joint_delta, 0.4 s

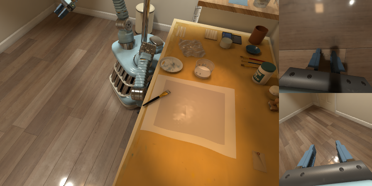R joints -22 3 5 97 134 -39 34, 579 -128 898, 81 12 -57, 14 -99 0, 60. L joints 52 93 -27 98 -29 -31 103, 134 420 13, 3 0 -100, -85 -53 -2, 32. Torso joints 230. Camera 734 1226 1580, -35 -56 -75, -88 47 5

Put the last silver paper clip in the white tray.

L497494501509501497499499
